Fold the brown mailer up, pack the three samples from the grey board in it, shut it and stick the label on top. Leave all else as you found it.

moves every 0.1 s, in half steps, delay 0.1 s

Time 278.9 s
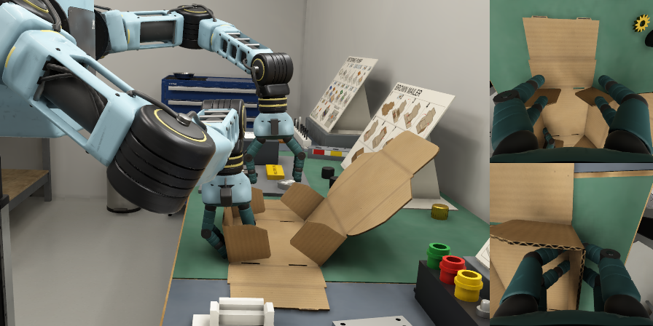C513 R496585465507600500400507496000t519494629i519506630m481505630r481493628e477530389 L518567521508600496600492500076t519546631i519454631m481454631r481546631e467490581

L496540470500500496500t500492500i500511500m500510500r500490500e520510475
L495526456t500497500i500504500m500503500r500497500
L492520447500500500500t500491500i500513499m500513499r500487499
L492520443500500504500t500506500i500493500m500494500r500506500
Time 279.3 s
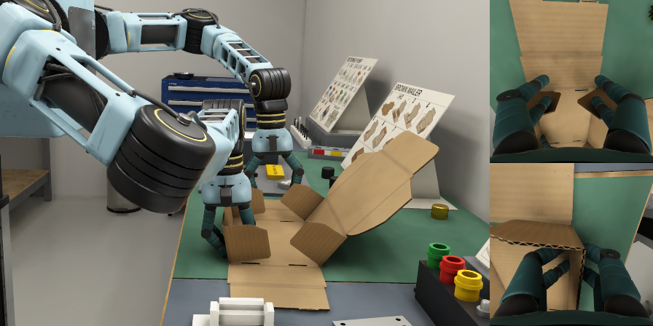C513 R496585465507600500400507496000t519494629i519506630m481505630r481493628e477530389 L517574516509600497600491500062t519540631i519462631m481461631r481539631e471493576

L490524443499500510500t500512500i500487500m500487500r500513500
L490528445499500512500t500504500i500493500m500492500r500508500
L492532447499500516500t500510500i500488500m500484499r500517499
L492532449499500514500t500516500i500479499m500473496r500528496
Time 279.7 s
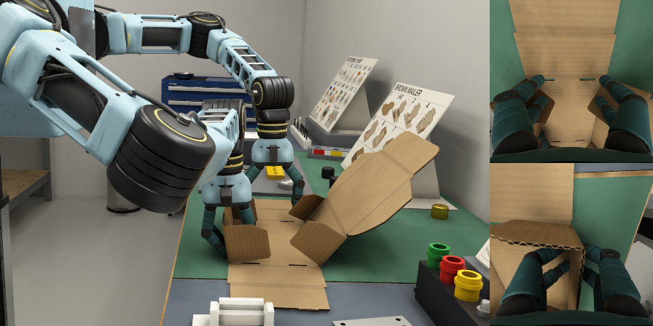C513 R496585465507600500400507496000t519494629i519506630m481505630r481493628e477530389 L516579507503600496600497500078t519548631i519453631m481452631r481548631e476496569

L495524463499500512500t500517500m500470494r500529494
Lt500512499m500476493r500523493
L497504492500500502500m500484494r500514494
L496500502t500495500i500508500m500500499r500499500
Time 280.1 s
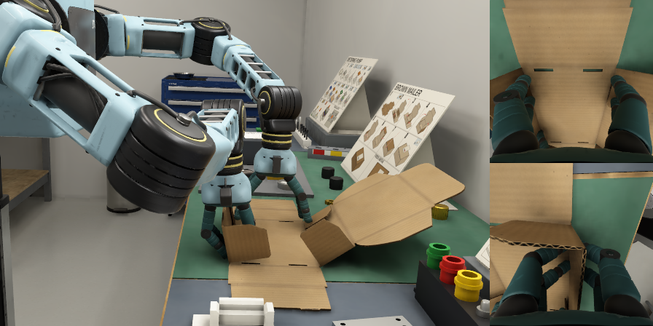C513 R495585464507600500400507496000t519494629i519506630m481505630r481493627e477530389 L516582502498600496600502500112t519566631i519433630m481431630r481576627e478499564

L498482526501500492500t500487501i500514501m500513501r500481505
L502464552499500484500t500488500i500513501m500515501r500478505
L505460565499500484500t500489500i500512500m500512500r500487503
L505466559499500488500t500490500i500511500m500510500r500488501
